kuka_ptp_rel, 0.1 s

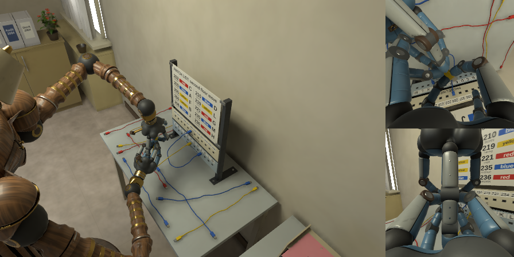R joints 35 46 -111 109 103 42 68, 626 211 1027, 67 67 31, 66 -34 -67, 4, tips 0 -12 177, 12 -1 178, -1 12 177, -12 0 177. L joints 48 103 -99 118 83 -83 26, 649 233 1030, 19 19 -96, -71 71 0, 9, tips 0 15 161, 117 0 177, -1 -14 161, -115 0 177. Torso joints 326. Base. Camera 358 -826 2049, 33 68 -65, 91 -42 2

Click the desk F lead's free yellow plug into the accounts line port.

R: PTP_REL {A1 0.02, A2 -0.03, A3 -0.06, A4 -0.10, A5 -0.17, A6 0.01, A7 0.18}
R: GRIP(0.0)
R: SET_thumb({thumb_x 0.0, thumb_y 1.4, thumb_z -1.2})
R: SET_index({index_x -1.1, index_y -0.1, index_z -0.8})
R: SET_ring({ring_x 1.1, ring_y -0.1, ring_z -0.9})
L: PTP_REL {A1 0.93, A2 -1.27, A3 0.86, A4 -2.87, A5 4.67, A6 0.83, A7 -4.41}
L: GRIP(0.0)
SET_torso({t1 0.9})
